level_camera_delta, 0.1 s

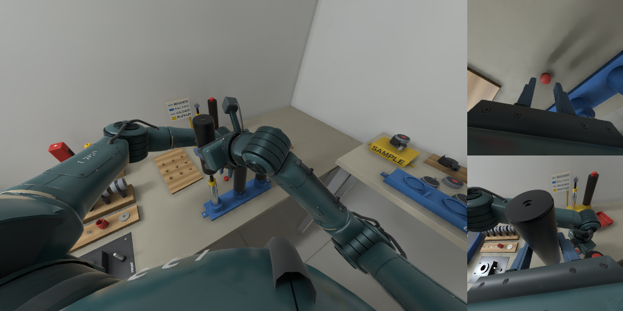R -70 268 317, -58 50 64, 74 0 67, 49. L -36 554 465, -1 100 0, 87 1 -49, 36. Base. Head 15 43. Camera 599, 0 69 73, 100 0 0

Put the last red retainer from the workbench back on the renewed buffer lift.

R501532500500500500490 L500500500500500500500 B500500500 E499500
